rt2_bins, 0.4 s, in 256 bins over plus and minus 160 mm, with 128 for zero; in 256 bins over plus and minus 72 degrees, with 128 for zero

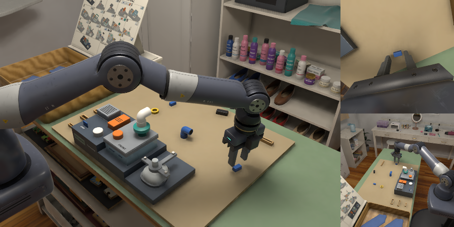R 588 -397 55, 2 10 -99, 98 -20 0, 38. Base. Camera -69 -800 716, 58 60 -56, 71 -70 -2

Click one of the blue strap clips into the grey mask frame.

0 128 128 126 128 128 128 167 128 128 128
